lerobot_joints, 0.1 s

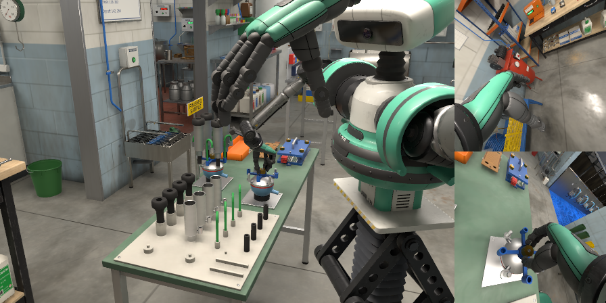R joints 32 98 -77 89 -108 74 -34, 163 -665 132, -1 0 -100, -80 -60 1, 29, tips 15 25 124, 24 68 126, 6 70 125, -10 40 66, -22 39 60. L joints 15 114 20 89 112 -87 7, 382 458 669, 0 1 -100, -100 0 0, 96, tips 15 12 123, 21 -106 124, 4 -106 125, -13 -107 122, -28 -104 102. Torso joints 385. Base. Camera 486 902 780, -11 -94 -34, -99 11 -1
{"right_j1.pos": 32.1, "right_j2.pos": 97.8, "right_j3.pos": -76.9, "right_j4.pos": 89.3, "right_j5.pos": -107.9, "right_j6.pos": 74.3, "right_j7.pos": -33.6, "right_grip.pos": 30, "right_thumb_x.pos": 15.0, "right_thumb_y.pos": 24.6, "right_thumb_z.pos": 124.3, "right_index_x.pos": 23.5, "right_index_y.pos": 68.1, "right_index_z.pos": 125.8, "right_middle_x.pos": 6.3, "right_middle_y.pos": 69.6, "right_middle_z.pos": 125.0, "right_ring_x.pos": -9.9, "right_ring_y.pos": 40.3, "right_ring_z.pos": 65.9, "right_little_x.pos": -21.7, "right_little_y.pos": 39.1, "right_little_z.pos": 59.6, "left_j1.pos": 15.4, "left_j2.pos": 113.9, "left_j3.pos": 20.2, "left_j4.pos": 88.7, "left_j5.pos": 111.9, "left_j6.pos": -86.7, "left_j7.pos": 6.6, "left_grip.pos": 100, "left_thumb_x.pos": 15.0, "left_thumb_y.pos": 12.0, "left_thumb_z.pos": 123.1, "left_index_x.pos": 21.1, "left_index_y.pos": -105.7, "left_index_z.pos": 124.2, "left_middle_x.pos": 4.0, "left_middle_y.pos": -106.2, "left_middle_z.pos": 125.3, "left_ring_x.pos": -12.6, "left_ring_y.pos": -106.9, "left_ring_z.pos": 121.5, "left_little_x.pos": -28.2, "left_little_y.pos": -104.4, "left_little_z.pos": 102.2, "t1.pos": 385.3, "forward.pos": 0.0, "left.pos": 0.0, "turn_left.pos": 0.0}

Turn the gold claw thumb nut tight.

{"right_j1.pos": 32.1, "right_j2.pos": 97.8, "right_j3.pos": -76.9, "right_j4.pos": 89.4, "right_j5.pos": -107.9, "right_j6.pos": 74.3, "right_j7.pos": -33.6, "right_grip.pos": 22, "right_thumb_x.pos": 15.0, "right_thumb_y.pos": 28.9, "right_thumb_z.pos": 124.3, "right_index_x.pos": 23.5, "right_index_y.pos": 62.2, "right_index_z.pos": 125.7, "right_middle_x.pos": 6.3, "right_middle_y.pos": 65.8, "right_middle_z.pos": 125.0, "right_ring_x.pos": -9.9, "right_ring_y.pos": 40.6, "right_ring_z.pos": 65.9, "right_little_x.pos": -21.5, "right_little_y.pos": 39.1, "right_little_z.pos": 59.9, "left_j1.pos": 15.4, "left_j2.pos": 113.8, "left_j3.pos": 20.2, "left_j4.pos": 88.7, "left_j5.pos": 111.9, "left_j6.pos": -86.7, "left_j7.pos": 6.6, "left_grip.pos": 100, "left_thumb_x.pos": 15.0, "left_thumb_y.pos": 12.0, "left_thumb_z.pos": 123.1, "left_index_x.pos": 21.1, "left_index_y.pos": -105.7, "left_index_z.pos": 124.2, "left_middle_x.pos": 4.0, "left_middle_y.pos": -106.2, "left_middle_z.pos": 125.3, "left_ring_x.pos": -12.6, "left_ring_y.pos": -106.9, "left_ring_z.pos": 121.5, "left_little_x.pos": -28.2, "left_little_y.pos": -104.4, "left_little_z.pos": 102.2, "t1.pos": 385.3, "forward.pos": 0.0, "left.pos": -0.1, "turn_left.pos": 0.0}
